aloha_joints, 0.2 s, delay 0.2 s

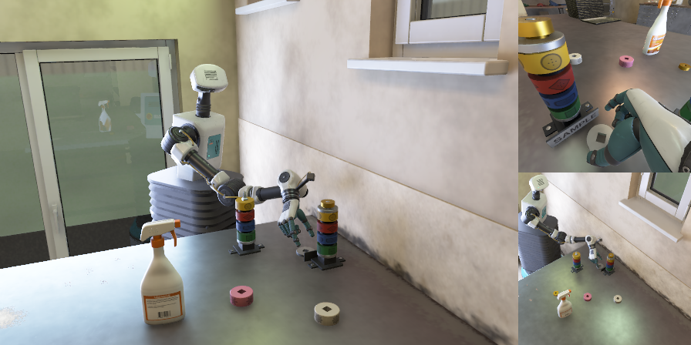R joints 60 -6 58 -45 -78 104, 742 -279 56, 57 -1 -82, 0 -100 1, 53, tips 14 0 124, 15 93 126, 6 43 74, -10 40 66, -21 39 59. Torso joints 200. Base. Camera 1416 -1449 665, -57 78 -27, 81 58 -3
[1.040, -0.112, 1.005, -0.789, -1.355, 1.808, 0.55, 0.014, 0.000, 0.124, 0.015, 0.093, 0.126, 0.006, 0.043, 0.074, -0.010, 0.040, 0.066, -0.021, 0.039, 0.059, 0.200, 0.000, 0.000, 0.000]

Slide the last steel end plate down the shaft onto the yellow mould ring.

[1.023, -0.109, 0.998, -0.781, -1.332, 1.830, 0.55, 0.015, 0.000, 0.124, 0.015, 0.093, 0.125, 0.006, 0.043, 0.074, -0.010, 0.041, 0.065, -0.021, 0.039, 0.059, 0.200, 0.000, 0.000, 0.000]
